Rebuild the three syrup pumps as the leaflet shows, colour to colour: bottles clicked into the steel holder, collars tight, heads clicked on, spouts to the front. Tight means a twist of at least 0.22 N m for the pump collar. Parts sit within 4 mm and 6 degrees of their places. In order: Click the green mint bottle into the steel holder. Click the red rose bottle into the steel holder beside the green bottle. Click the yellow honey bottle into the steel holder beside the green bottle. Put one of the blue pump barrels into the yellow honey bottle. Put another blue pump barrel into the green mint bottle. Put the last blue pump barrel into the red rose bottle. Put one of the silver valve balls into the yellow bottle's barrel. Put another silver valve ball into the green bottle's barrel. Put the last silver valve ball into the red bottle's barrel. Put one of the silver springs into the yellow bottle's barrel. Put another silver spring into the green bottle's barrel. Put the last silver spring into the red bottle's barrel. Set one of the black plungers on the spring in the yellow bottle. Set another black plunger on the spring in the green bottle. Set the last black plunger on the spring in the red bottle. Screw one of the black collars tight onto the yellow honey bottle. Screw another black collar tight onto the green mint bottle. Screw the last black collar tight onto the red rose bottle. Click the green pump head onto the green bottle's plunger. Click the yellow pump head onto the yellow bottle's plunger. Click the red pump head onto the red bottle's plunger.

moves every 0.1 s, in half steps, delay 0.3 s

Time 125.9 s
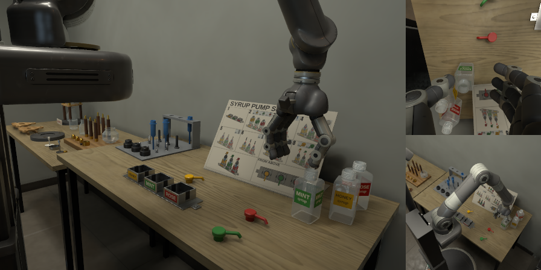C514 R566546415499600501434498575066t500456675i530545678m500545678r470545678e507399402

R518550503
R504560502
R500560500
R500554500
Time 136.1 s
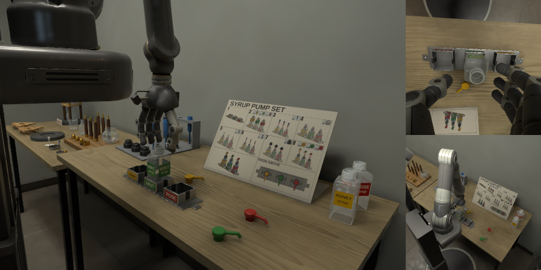C514 R475548455499600503431497573081t500447675i530551678m500551678r470551678e460383426

R599492452498514500500
R599494452498514500500
R599494454500514500500
R599494454500514500500
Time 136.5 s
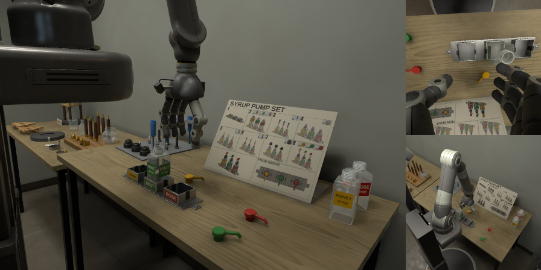C514 R496542445499600503440497580081t500447675i530551678m500551678r470551678e469382419

R599494454500514498500e539512486
R601494456498514498500
R600494462498514500500
R604494472500514500500
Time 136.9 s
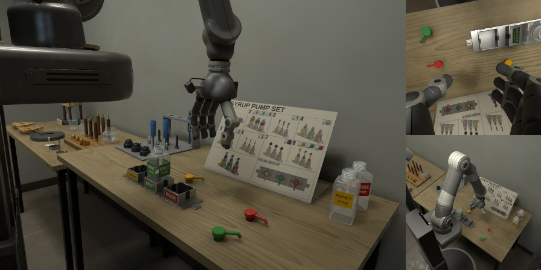C514 R518541435498600503449497586081t500447675i530551678m500551678r470551678e480384414

R607494480500514498500
R609492488498514498500
R608492498500514500500
R608494506500514500500e545542515
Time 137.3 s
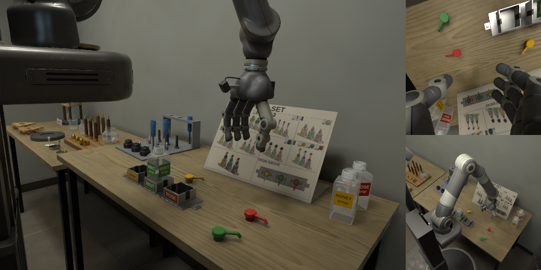C514 R541540427498600503458497591081t500447675i530551678m500551678r470551678e490389412

R610494510500514498500e543548520
R607494516500514498500
R607494516500514498500
R607494514500514498500
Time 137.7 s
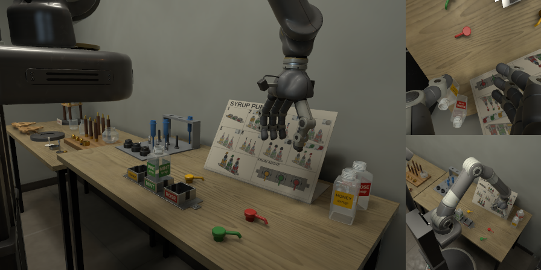C514 R565538427498600502468498595081t500447675i530551678m500551678r470551678e500399415

R607494514500514498500
R603496514500514498500
R599502514500512498500
R591512513500512498500
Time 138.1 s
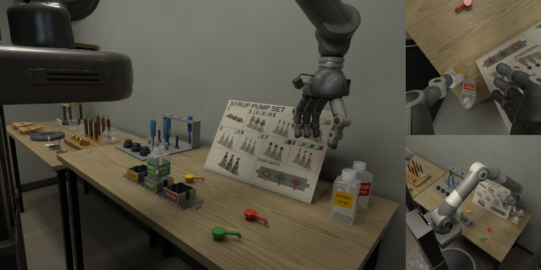C514 R589537431498600502479498598081t500447675i530551678m500551678r470551678e512413417

R584530511502512498500
R570546510502510496500
R542548506
R516540503500502498500
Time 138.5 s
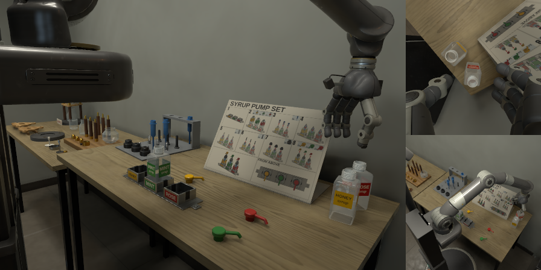C514 R610538434498600501488499599081t500447675i530551678m500551678r470551678e523433416

R502520500
hold
R500500500
hold
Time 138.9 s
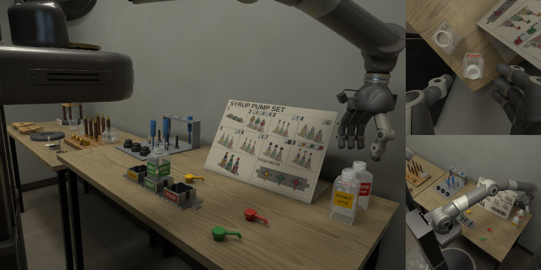C514 R617548435499600501492499600081t500447675i530551678m500551678r470551678e527445414

hold
R500502500
R500514498
R500532498
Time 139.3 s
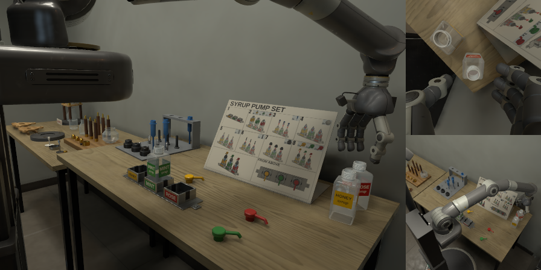C514 R617548435499600502492498600081t500447675i530551678m500551678r470551678e527444415

R500552500
R500560500
R500558500502500498500
R500550500e502532506
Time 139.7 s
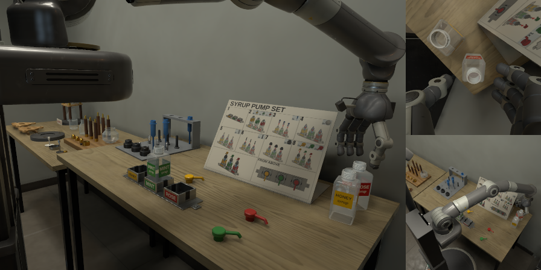C514 R617554435499600502492498600081t500447675i530551678m500551678r470551678e528449414

R500536500e504528504
R500528502
R500514500
hold
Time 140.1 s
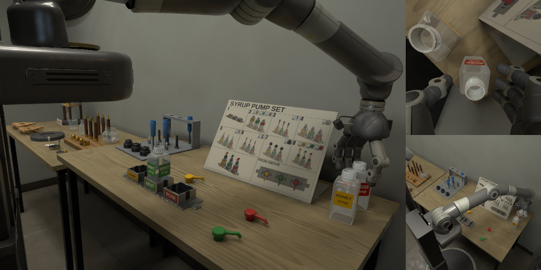C514 R617566435500600502492498600081t500447675i530551678m500551678r470551678e529457414

hold
hold
Rt500505500i500495500m500496500r500496500
Rt500512500i500488500m500488500r500488500
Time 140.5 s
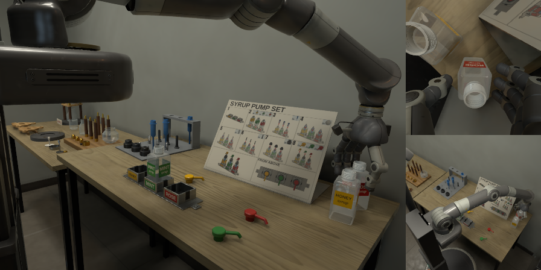C514 R617567435500600502492498600081t500447675i530551678m500551678r470551678e529458414

Rt500512500i500488500m500488500r500488500
Rt500512500i500488500m500488500r500488500
Rt500503500i500499500m500499500r500499500
Rt500512498i500494499m500494499r500494499
Rt500523494i500489498m500488497r500489498
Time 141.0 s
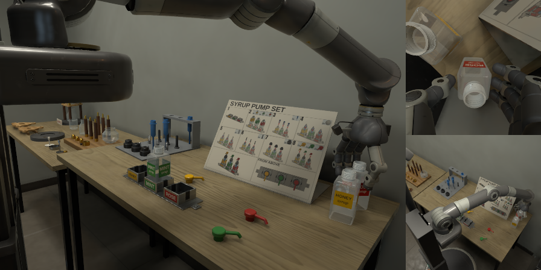C514 R617567435500600502492498600061t500457675i530541678m500541678r470541678e529458414

Rt500530491i500484497m500483496r500484497
Rm500482496
Ri500484497m500481496r500485497
Rt500526492i500485497
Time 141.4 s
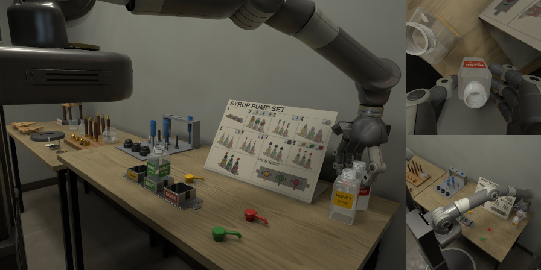C514 R617567435500600502492498600052t500463675i530536677m500539678r470536677e529458414

Rt500525493i500486498m500483497r500486498
Rt500524493i500487497r500487497
R500496500t500523494m500484497r500488498
R500482500t500522494i500488498
R500462500t500521494i500489498m500485497r500489498
R500432500500502500500m500486497
R500408500500504500500t500520495r500490498
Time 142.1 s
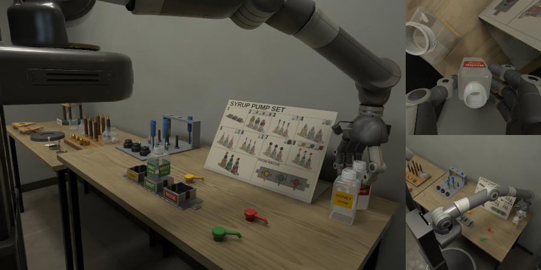C514 R617566435500600503492497600052t500463675i530535678m500538678r470535678e529456414

R498398498498506500500
R494398500498506502500
R480400501500508502500i500490498
R462408502500512502500
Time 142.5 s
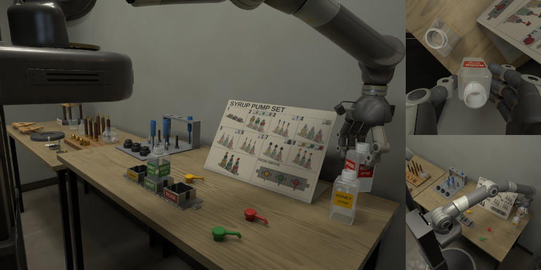C514 R618548435501600502495498600052t500463675i530535678m500538678r470535678e527443415

R438432502500516502500e449410523
R418460503500518502500
R406488505498518502500
R400506504498518502500
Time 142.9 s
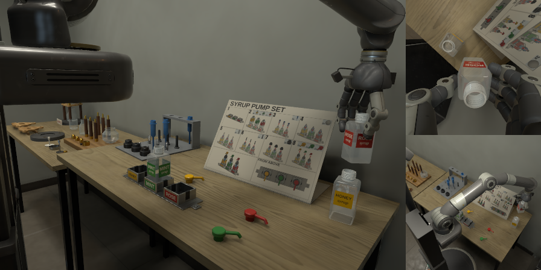C514 R609529435501600503504497600052t500463675i530535678m500538678r470535678e518424417

R398518502498518502500
R398522504500518502500
R398524504500518502500
R398522502498516502500e447464519
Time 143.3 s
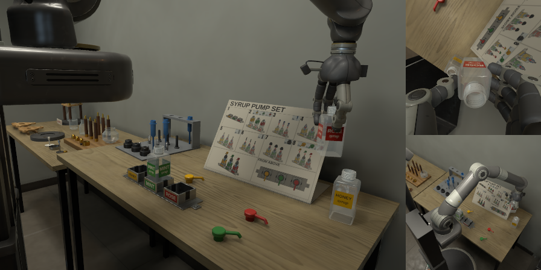C514 R588529436501600502518498598052t500463675i530535678m500538678r470535678e504407422

R398522504498516502500e447466519
R397522506500518502500e449470513
R400522502500518502500e451472511
R398522502500518502500
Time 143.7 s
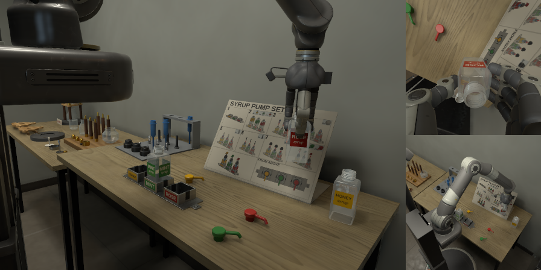C514 R565534437501600502531498595052t500463675i530535678m500538678r470535678e492398425

R400522504500518500500
R398524504500518500500
R398522504500516502500t500519495m500487498
R398522504500516502500
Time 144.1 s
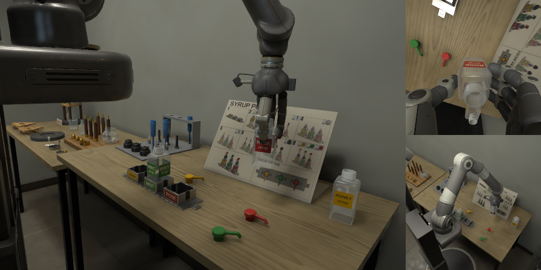C514 R543539437502600502544497590052t500463675i530535678m500538678r470535678e482392426

R398522504498518502500
R398522504498518502500
R398522504500516502500e465492508
R400524502500516500500e470494506
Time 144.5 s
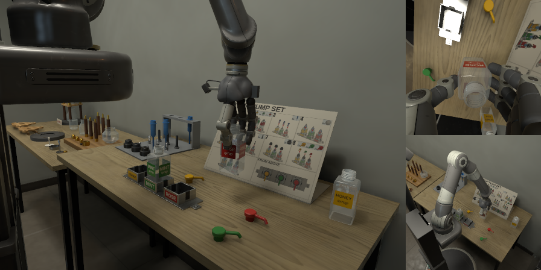C514 R520544438502600502556498583052t500463675i530535678m500538678r470535678e473388427

R404524503500518500500e480496505
R410526503500516502500e492498506
R434526502500512502500e512506503
R464526500e532512500
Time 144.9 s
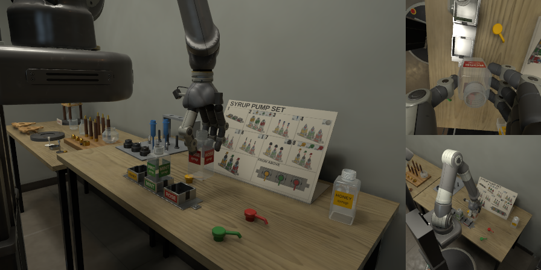C514 R498550438502600501567498575052t500463675i530535678m500538678r470535678e466387429

R486518499502502502500e528508498
Re514504497
hold
hold
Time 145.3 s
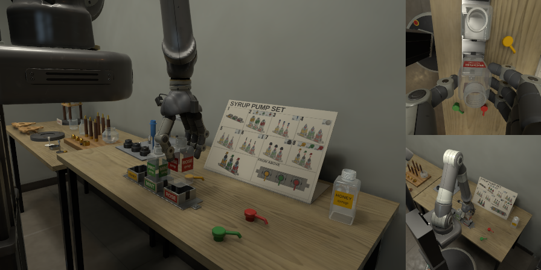C514 R488555438502600501571498571052t500463675i530535678m500538678r470535678e469388430

hold
hold
R500500500
R500504500500502498500
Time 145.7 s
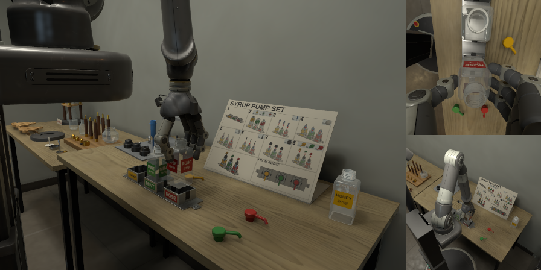C514 R488555438501600501571498571052t500463675i530535678m500538678r470535678e470389429

R500510500
R500510500502500498500
R502510500
R502508498
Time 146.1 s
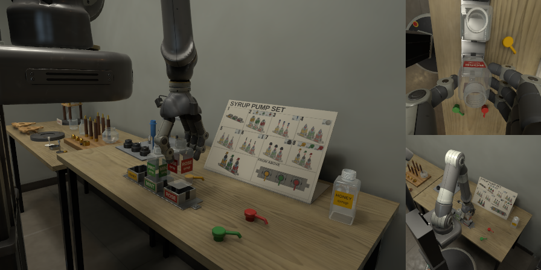C514 R488556438502600501571498570052t500463675i530535678m500538678r470535678e473389429

R500508500
R498510502
R500510500
R500508500
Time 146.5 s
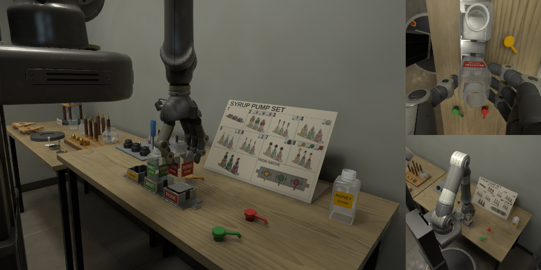C514 R488558438502600502571497570052t500463675i530535678m500538678r470535678e480391426

R500506500
hold
hold
R500516498
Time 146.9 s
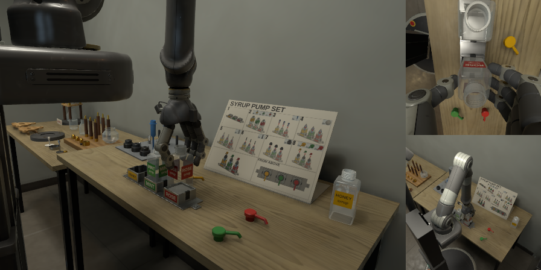C514 R488560439503600502571497570052t500463675i530535678m500538678r470535678e484393426

R500530498
R502530500
R500522502
R498518502
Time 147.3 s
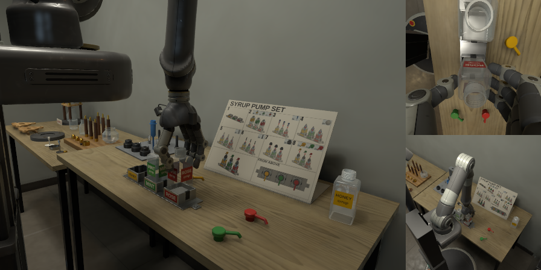C514 R488563438502600502571497570052t500463675i530535678m500538678r470535678e487395425

R500516500
R502518500
R502514502
R502508502
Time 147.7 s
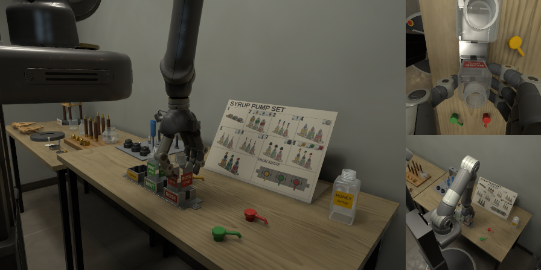C514 R488567438503600502571496570052t500463675i530536678m500538678r470535678e495400425

R500502502
R500502502
Rt500520495
hold
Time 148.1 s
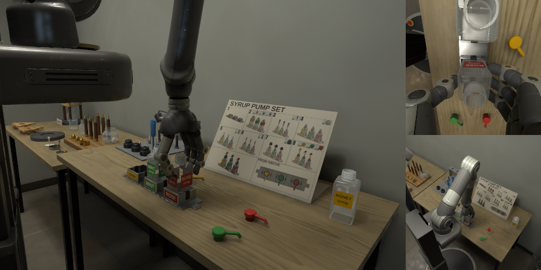C514 R488566438503600502571497570052t500462675i530535678m500538678r470535678e494400425

hold
R500500500
hold
hold
hold
R500500500
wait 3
Rt500514497i500493499m500491498r500493499
R500502500t500504500i500498500m500497500r500498500
Rt500499500i500501500m500501500r500501500
Rt500498500i500502500m500502500r500502500
Rt500497500i500503500m500503500r500503500
Rt500496500i500505500m500504500r500505500
Rt500486500i500513500m500512500r500513500
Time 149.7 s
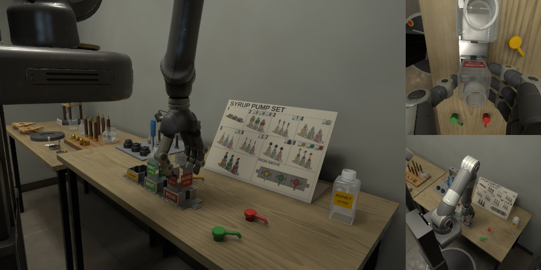C514 R488566438502600502571497570056t500460675i530537678m500540679r470537678e494400425

Ri500512500m500510500r500513500
Ri500509500r500509500
Rt500496500
R502496500
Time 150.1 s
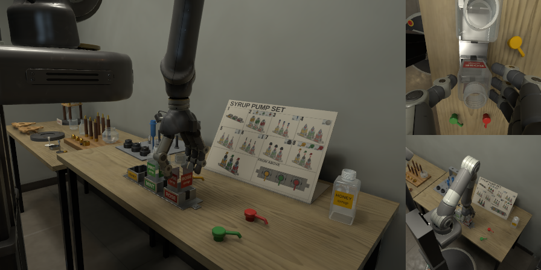C514 R488567438502600502571497570075t500451675i530547678m500549679r470548678e494400425

R500480500
R500464498
R510456497
R520456495500498500500
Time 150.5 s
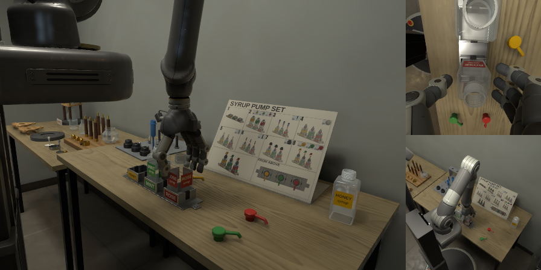C514 R488565438502600502571497570081t500447675i530551678m500551678r470551678e492398425

R526458497
R549466491498498500500
R581478485498496500500
R603488478
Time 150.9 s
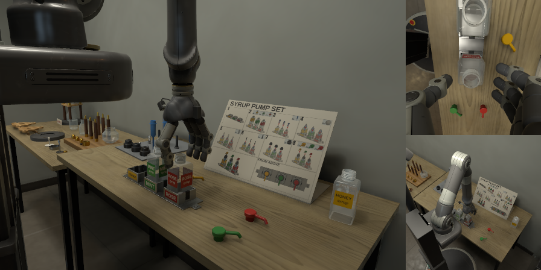C514 R492555438502600503571496571081t500447675i530551678m500551678r470551678e475389426

R610492476498496500500
R605492478
R603490478500496498500
R605492478500496498500
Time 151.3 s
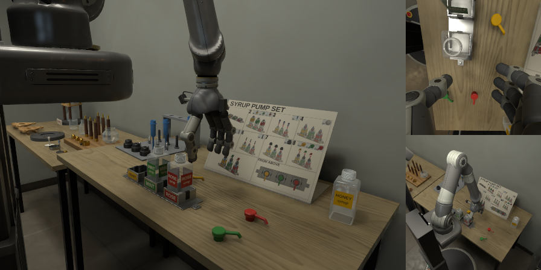C514 R512551434502600502569497573081t500447675i530551678m500551678r470551678e476390427

R607492478500496500500
R605492478500496500500
R605490480
R605490478500496498500
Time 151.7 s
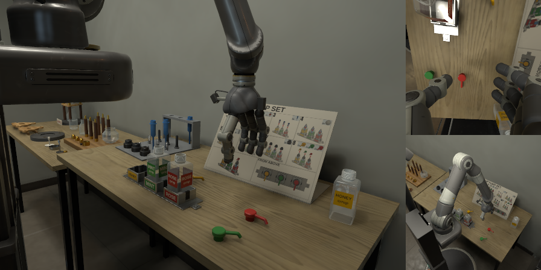C514 R536549429501600502566497575081t500447675i530551678m500551678r470551678e486394426

R605492478
R605492478500496500500
R603490480500496500500
R605490478500496498500e547544491
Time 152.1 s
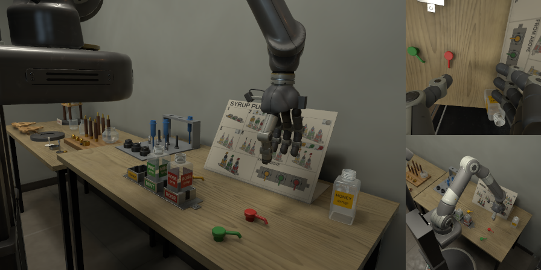C514 R559547425502600502564497577081t500447675i530551678m500551678r470551678e496401424

R605492478500496498500
R601494480
R599496480500498498500
R577506484500496498500
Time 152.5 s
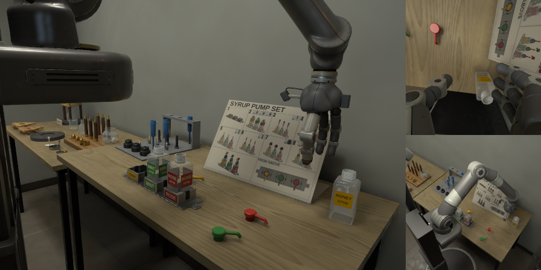C514 R582545420501600502562498579081t500447675i530551678m500551678r470551678e507411422

R545516491
R518514497
hold
hold
